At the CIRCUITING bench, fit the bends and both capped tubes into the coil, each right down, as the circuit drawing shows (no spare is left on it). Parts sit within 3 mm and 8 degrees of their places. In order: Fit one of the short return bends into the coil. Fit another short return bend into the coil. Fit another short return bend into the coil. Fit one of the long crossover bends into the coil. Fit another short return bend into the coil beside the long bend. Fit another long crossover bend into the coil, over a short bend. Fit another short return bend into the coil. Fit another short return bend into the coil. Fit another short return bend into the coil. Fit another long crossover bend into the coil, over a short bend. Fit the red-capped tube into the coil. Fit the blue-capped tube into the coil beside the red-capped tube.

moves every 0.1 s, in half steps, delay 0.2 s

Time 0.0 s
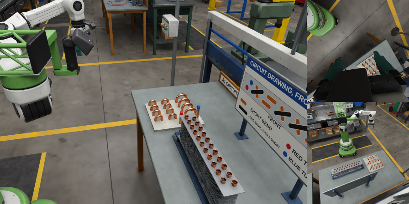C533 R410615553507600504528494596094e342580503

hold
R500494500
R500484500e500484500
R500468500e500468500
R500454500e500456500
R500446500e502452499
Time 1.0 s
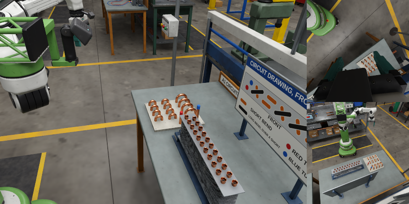C533 R410602553507600504528494596094e343569503

R500458500e500460500
R500460500e500460500
R500464500e498462501
R500472500e496464502
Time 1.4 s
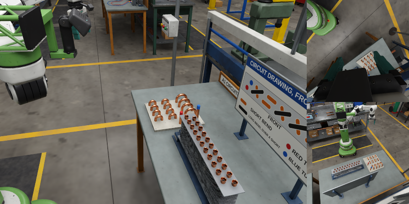C533 R410593553507600504528494596094e343560503

hold
hold
hold
hold
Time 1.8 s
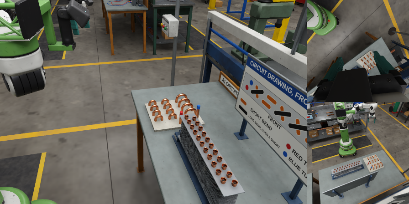C533 R410589553507600504528494596094e342553503

hold
hold
B504501503
B512504507
B521507511
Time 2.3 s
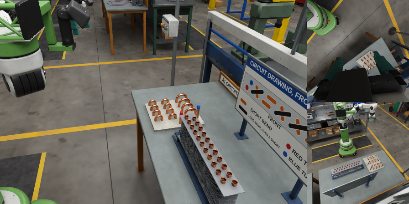C533 R410589553507600504528494596094e342553503

B528509515
B532510519
B536512521
B538513522
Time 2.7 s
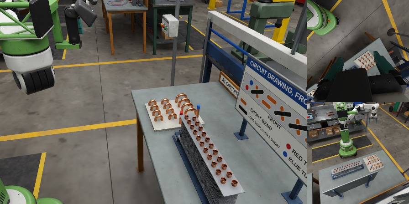C533 R414589560507600504525494597094e348553508

B539513522
B537512521
B533510519
B527509516
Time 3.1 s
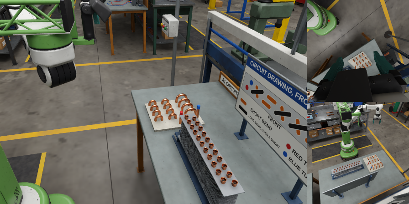C533 R421589574507600505519494598094e359553517

B520507512
B513504507
hold
hold
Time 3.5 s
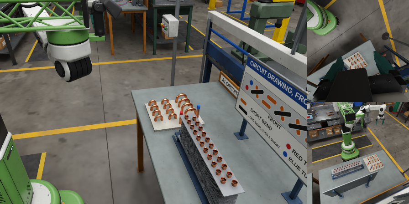C533 R426589584507600505514494599094e366553525

hold
hold
hold
hold
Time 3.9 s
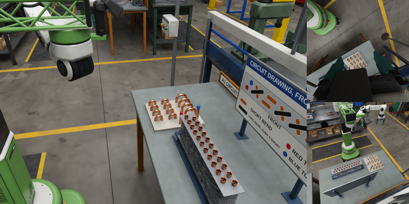C533 R426589585507600505513494599094e367553525

R513512490500500500460
R528530479500502500460
R546550465501510502460
R556564457500524504500
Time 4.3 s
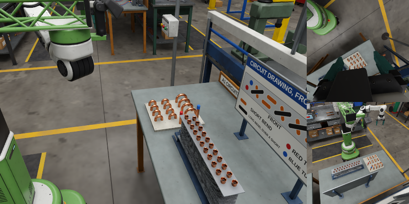C533 R428590584507600505513494599094e367554525

R559572454501542508500e512522523
R557572454502556510460e518522527
R556568457505562511460e521526530
R555568460505566511460e525528533
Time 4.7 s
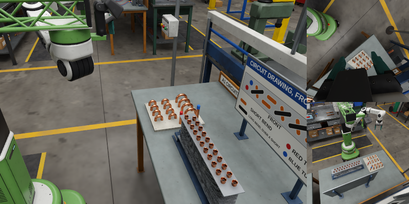C533 R440604575503600505536494593075e368558529

R553566460507566510467e527528532
R553566462508566509500e528526531
R553568462510566509500
R554566464509566507500
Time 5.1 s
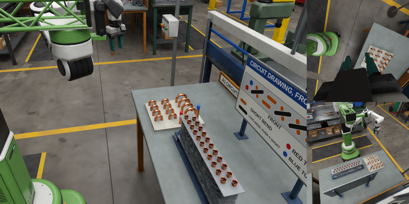C533 R451619566498600509576495565039e373564535

R554568464511566506500
R556568463512566503500e536530528
R555568461512566503500e533532527
R556566463513566501500e532534525
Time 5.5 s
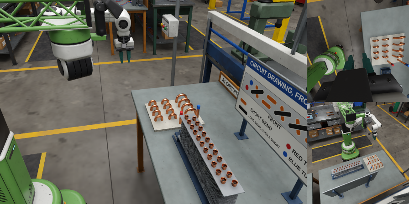C533 R463634558499598518598497521029e380571543

R558566462513566499500e534540525
R558568462513566499500e538540523
R558568462512566497500e535542520
R558568462513568495500e529546516
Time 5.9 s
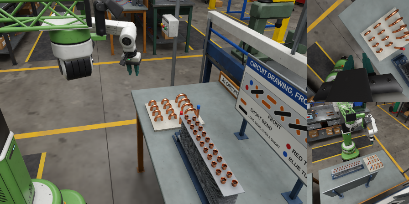C533 R475649550510596526596498472029e388578548

R557568461512568493500e525550513
R557570461509566492500
R557570461509566490500e521548509
R557572461508564488500e525544507
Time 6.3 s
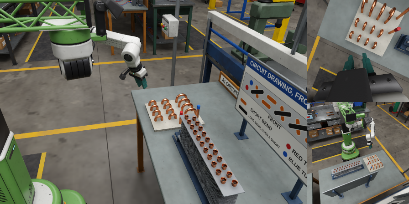C533 R488664542527593525570499429029e395588552

R556576459506558489500
R555578461503548492500
R548570469502530495500
R536558476501514497500
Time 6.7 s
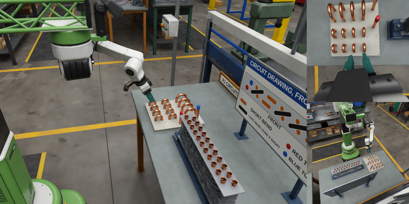C533 R500680533543589514532500405029e401599554

R521540487
R509526496
R504514500
R503506501
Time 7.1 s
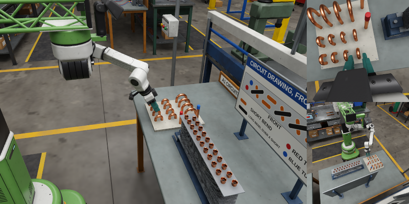C533 R507691529545589510522500402029e409609554

R500502500
hold
hold
R504518500
R510538502
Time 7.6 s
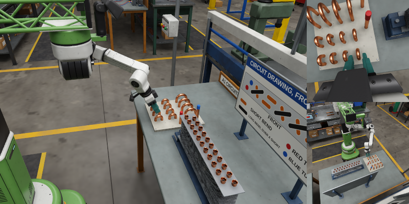C533 R507693529545589510522500402029e410611554

R513554505e519530494
R513556505
R512546503
R507532501
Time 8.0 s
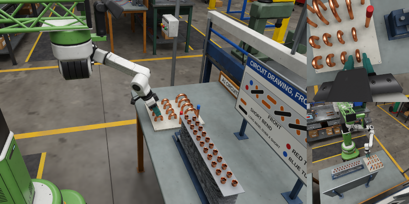C533 R509700530545589510522500403029e412615553

R503514501
hold
hold
R500498500500500500471
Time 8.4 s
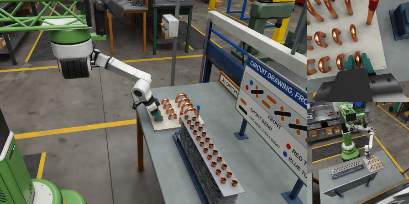C533 R511707531545589510522500402029e414620552

hold
hold
hold
hold
hold
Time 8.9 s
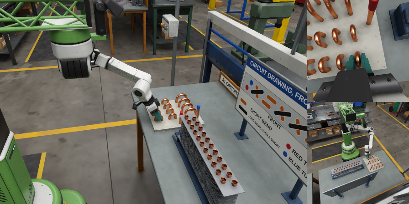C533 R511707531545589510522500402018e414620552

hold
hold
R500478500
R499454498
R503424492
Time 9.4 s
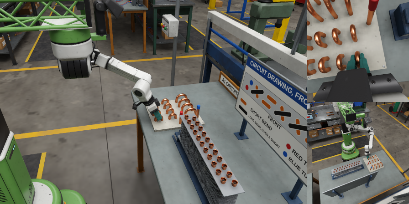C533 R511707530545589510522500402015e414620552

R508404483500498500500e506444515
R515396470500494500500e519448514
R520400455500492500500e535456511
R526410439500490500500e550486505
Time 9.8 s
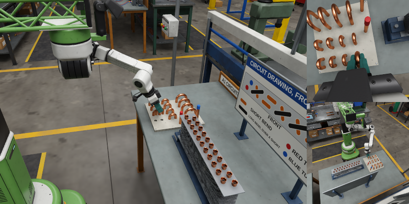C533 R512690528545589511523500403015e414612554

R532420428500488500500
R536430420500486500500
R538438415500486500500
R540446409500486500500e626490484
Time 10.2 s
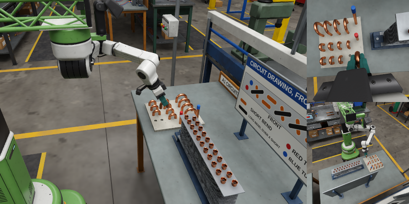C533 R518671515544589514531500405015e425607556

R542454404500488500500e634486474
R543460401500488500500
R543464401500486500500
R543470401500486500500e631494436
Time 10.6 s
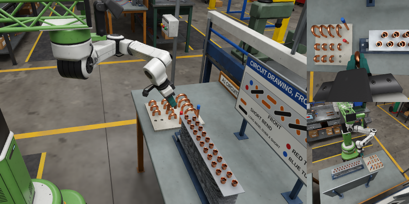C533 R526660495542589519540500408015e450605553

R544474399500486500500e627490425
R544476399501488497500e616490416
R543480397502488499500e610472410
R543484397500486500500e601448405
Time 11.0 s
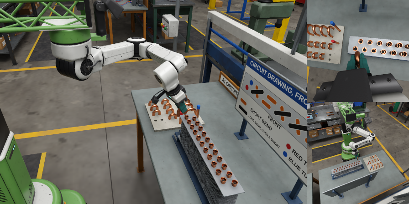C533 R536654473540589523550500413015e479604539

R545488396500486500500e590454399
R543492397499488498500e577456394
R543494397499488498500e565470392
R545498396499488498500e555492390
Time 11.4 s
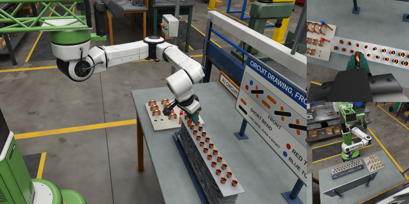C533 R545651451537589527558501419015e501596518

R545502396500488500500e548506387
R543508397500490500500e540510390
R541512402499492498500e528514397
R535520418e518516414
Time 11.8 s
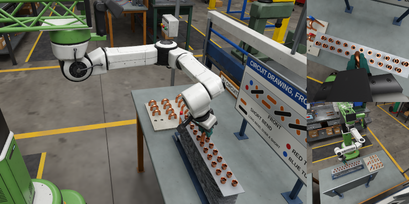C533 R555651429535588531566501425015e513593494

R528524438e510516431
R517524464e504514459
R506520484498500501500e501512482
R500514496e500510496
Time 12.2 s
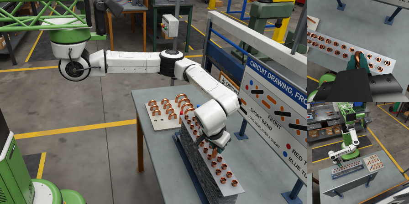C533 R562655413534588532568500427015e517596474

R502506499e500504500
hold
hold
hold
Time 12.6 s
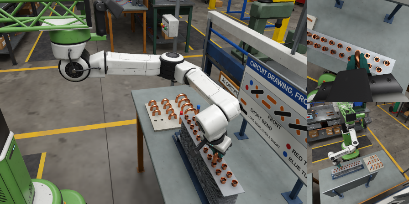C533 R562658412534589531568500427015e518598472

hold
R502500504
R502504506499500498500
R502508504
R501510502
R500508500
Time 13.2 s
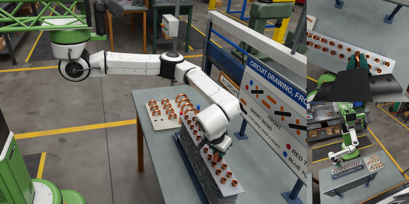C533 R563659412534589531568499427015e518598472

R500506500
R500510500
R498516501
R497518499
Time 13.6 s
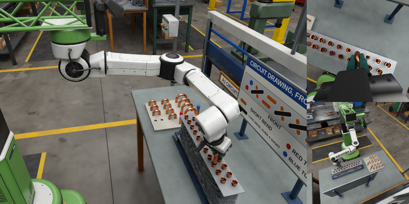C533 R563660413535588531568499427015e517599473

R501520502
R501512502
hold
hold
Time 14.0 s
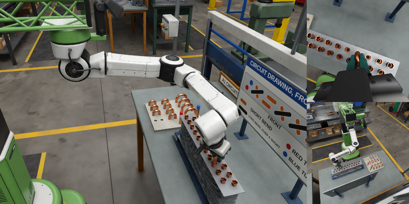C533 R563664412535589531568499427015e517601472

R501506502500500500510
R501506502500500500506
hold
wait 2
R499498498
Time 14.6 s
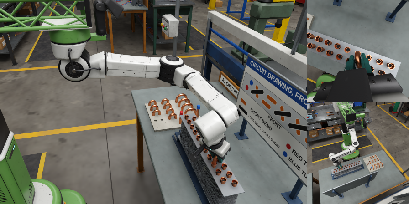C533 R563665413534589531568499427021e517602472

hold
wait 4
R500480500
R498460501e502472504
R498454505
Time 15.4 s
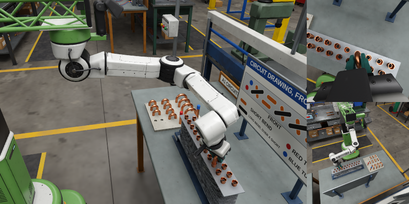C533 R563665413535589531568499427021e517602472

R496462510
R497478508e499500509
Re499520503
R498498501500500500508e498532501
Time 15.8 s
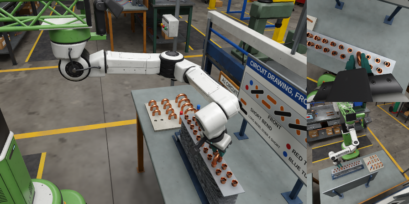C533 R562657414535589531568499427021e517597474

R489496524e496512526
R472494557e491482560
R460496584500504500500e483468592
R454504596500506500500e474480607
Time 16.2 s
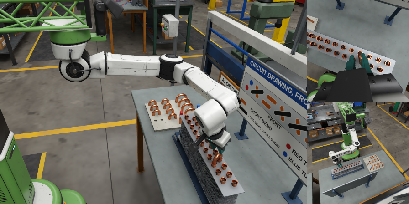C533 R561655416535589531568499427021e517600477

R450512602503510501500e464496611
R452512603503512501500e455500610
R451516601500512500500e446504608
R451520601500512500500e438504604
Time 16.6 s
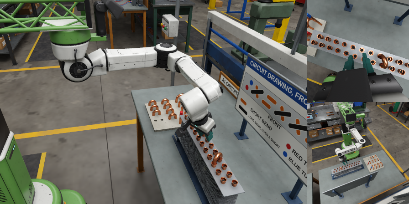C533 R552656435537588530564499423029e512596498

R453520600500514500500e429500599
R453522600501514502500e420500599
R453522600500512500500e411502592
R453524598502512499500e399524590
